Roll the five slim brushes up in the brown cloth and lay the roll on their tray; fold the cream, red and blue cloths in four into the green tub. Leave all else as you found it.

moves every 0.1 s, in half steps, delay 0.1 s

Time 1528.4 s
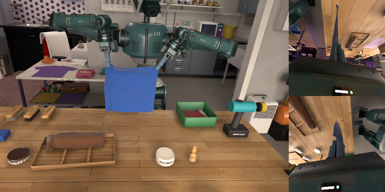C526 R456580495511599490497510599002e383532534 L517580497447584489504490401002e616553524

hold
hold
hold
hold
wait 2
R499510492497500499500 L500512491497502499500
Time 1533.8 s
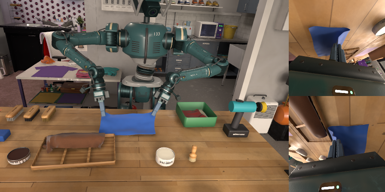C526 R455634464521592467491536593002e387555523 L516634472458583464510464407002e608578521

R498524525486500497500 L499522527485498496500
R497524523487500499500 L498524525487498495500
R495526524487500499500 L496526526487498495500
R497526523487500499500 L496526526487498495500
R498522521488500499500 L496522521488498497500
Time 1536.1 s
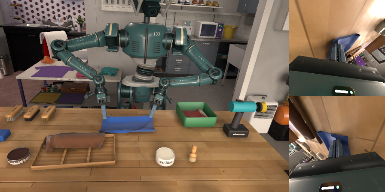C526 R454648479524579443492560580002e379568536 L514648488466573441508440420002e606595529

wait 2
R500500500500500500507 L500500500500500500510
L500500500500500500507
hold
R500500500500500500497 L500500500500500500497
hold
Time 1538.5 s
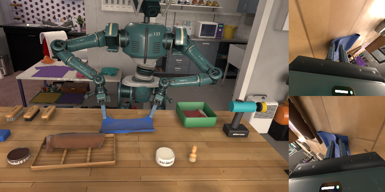C526 R454648479524579443492560580014e379568536 L514648488466574441508440420014e606595529

R497496528503500501500 L503496527e502504504
R498496531 L505496531504498498500
R499496527504500500500 L505494526505498498500
R496494521504500500503e494488507 L504490518505496498504
R495484513509500500500 L503484507507492497500
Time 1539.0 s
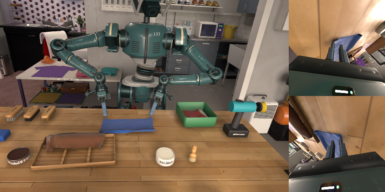C526 R453647486523580445492558581014e377568539 L515647495469576443509442419014e607595530

R492472506513502501503 L503476497513488494504
R488460503518502501500 L502466490517482495500
R485452505521502502500 L503456486521478493504
R486454504519502503500 L503454486524474494500
R490464502515500500500 L503454486524474494504
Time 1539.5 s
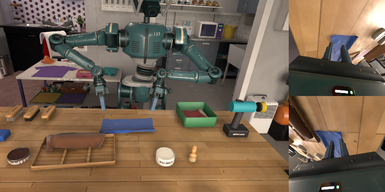C526 R450638488522587456492547588018e375560542 L516639494480584450518453414026e602592524

R496480500509500500500 L502460490519478494500
L501470493515482495500
R500500500 L500484496
L501494497502498499500
hold
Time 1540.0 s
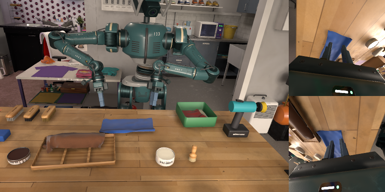C526 R449633489521590462492540591018e375558542 L516629492491592461532466412030e596588517

hold
R493494499502500499503 L495500493504494500503
R486486497504502500504 L491498489508486503507
R481482495506502499500 L486496484511482504500
R478480494508500499500 L486496482513480505504
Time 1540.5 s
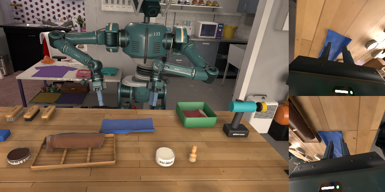C526 R447632488521591463493539592022e374557544 L515629490492593464537469413037e594589516

R473476494509502500500 L484494479516478506500
R471474493510502502503 L482494479516476506503
R468472492509502500500 L481494478516474506500
R466472493509502500500 L481492476516472506504
R466472493512502501500 L480492474516472506500
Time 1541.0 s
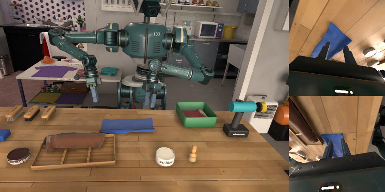C526 R440625487520593470494532595025e372555549 L511628485494597476557484419044e586589513

R471470493511502500500 L478494475516472506503
R471472493509502500500 L478496475513470505500e470494487
R471474493509502500503 L478496475511470506504
R473476494509502500500 L479496477509472505500
R476478495507502501505 L481498476505472502505
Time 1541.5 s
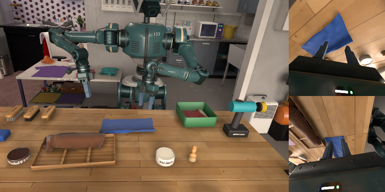C526 R431617485519596479496522597025e371553552 L505626478493599488578498437055e577589510

R481484495507502501500 L479500477503472501500
R486488497 L474504476500472500505
R493492499 L474508474500470500500
R497498499 L474510474502468499504
L471512473502468499500
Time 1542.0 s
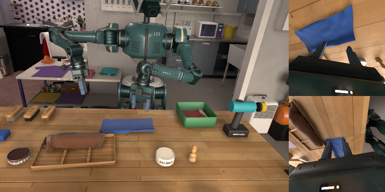C526 R426613484518597483497518598030e371553553 L498627471495599490592500461065e568589508

R500502500502500499500 L471514473500468500505
L471516473500468500500
L472518475502470499505
L475520478502472499500
L480520480500476500505
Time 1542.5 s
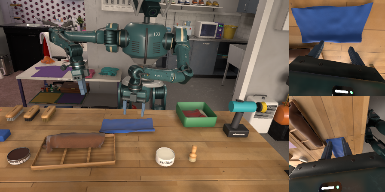C526 R426613484518597484497517598030e371553552 L491631464499600491600500490079e555588507

L485520485500480500500
L489522490500484500500
L492524492500488500500
L495528493498490501500
L498532495498492501500
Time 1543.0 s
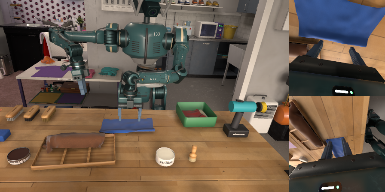C526 R426613484518597484497517598030e371553552 L487637460501600492600500508084e547588508

L498532495500494500500
L498528496500496500500
L497522499
L500514500500498500500
hold
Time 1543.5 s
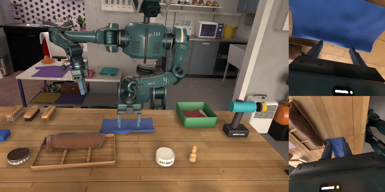C526 R426613484519597484497517598030e371553552 L486645459501600491599500514084e545590510

hold
hold
L500510500
L500520500
L500526500
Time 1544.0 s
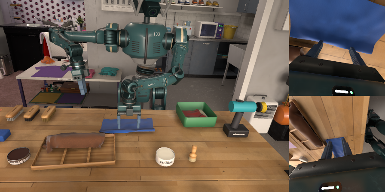C526 R426613484519597484497517598030e371553552 L486647459501600491599500514084e545591510

L500524500
L500514500
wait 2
L500500500
L500502500
L500506500
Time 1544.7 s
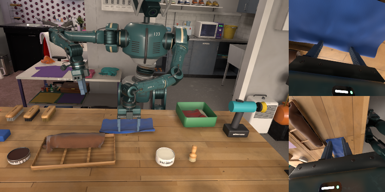C526 R426613484519597484497517598030e371553552 L486651459501600491599500514084e544592511

L500506500
L500506500
L498506501
L498506501500500500490
L500506500
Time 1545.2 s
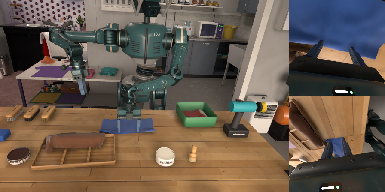C526 R426613484519597484497517598030e371553552 L486652459501600491599500514084e543593512

L500508500
L500508500500500500497
hold
L503506501
L503506501500500500490
